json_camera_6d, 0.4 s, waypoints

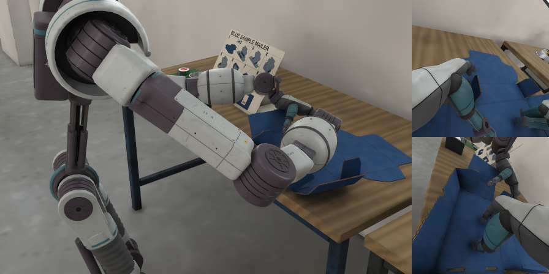R 341 106 1757, 3 88 47, -3 -47 88, 36, tips 21 19 153, 21 96 155, 8 54 93. L 378 -14 1910, 18 91 -37, -93 3 -37, 119, tips 22 34 140, 30 -149 140, 6 -150 141. Base. Camera 1741, -2 -88 -47
{"right": {"position": [0.341, 0.106, 1.757], "rotation": [-0.999, 0.039, -0.018, -0.035, -0.469, 0.883], "gripper": 0.036, "thumb": [0.021, 0.019, 0.153], "index": [0.021, 0.096, 0.155], "middle": [0.008, 0.054, 0.093]}, "left": {"position": [0.378, -0.014, 1.910], "rotation": [0.330, -0.411, -0.850, -0.928, 0.026, -0.373], "gripper": 0.119, "thumb": [0.022, 0.034, 0.140], "index": [0.030, -0.149, 0.140], "middle": [0.006, -0.150, 0.141]}, "base": [0.000, 0.000, 0.000]}

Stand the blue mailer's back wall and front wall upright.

{"right": {"position": [0.340, 0.129, 1.767], "rotation": [-0.999, 0.037, -0.024, -0.038, -0.462, 0.886], "gripper": 0.037, "thumb": [0.022, 0.021, 0.154], "index": [0.021, 0.102, 0.156], "middle": [0.008, 0.054, 0.093]}, "left": {"position": [0.381, -0.015, 1.912], "rotation": [0.332, -0.411, -0.849, -0.927, 0.023, -0.374], "gripper": 0.119, "thumb": [0.022, 0.035, 0.140], "index": [0.030, -0.150, 0.140], "middle": [0.006, -0.151, 0.141]}, "base": [0.000, 0.000, 0.000]}
